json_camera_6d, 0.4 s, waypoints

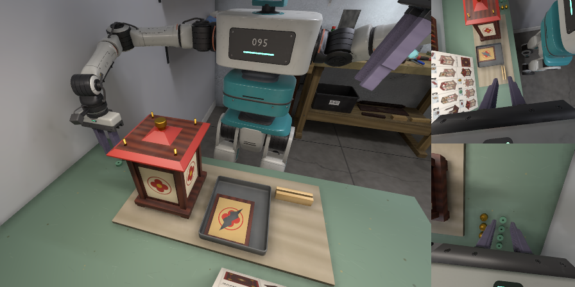R -376 33 740, 0 78 62, -96 -17 21, 40. L 296 -127 390, -31 69 65, 26 -60 76, 28. Base. Camera 552, 1 -78 -62
{"right": {"position": [-0.376, 0.033, 0.740], "rotation": [-0.268, 0.599, -0.754, -0.963, -0.171, 0.206], "gripper": 0.040}, "left": {"position": [0.296, -0.127, 0.390], "rotation": [-0.916, -0.401, -0.003, 0.260, -0.600, 0.757], "gripper": 0.028}, "base": [0.000, 0.000, 0.000]}

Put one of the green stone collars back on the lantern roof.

{"right": {"position": [-0.376, 0.040, 0.746], "rotation": [-0.263, 0.598, -0.757, -0.965, -0.169, 0.202], "gripper": 0.040}, "left": {"position": [0.296, -0.126, 0.390], "rotation": [-0.916, -0.401, -0.003, 0.260, -0.600, 0.756], "gripper": 0.028}, "base": [0.000, 0.000, 0.000]}
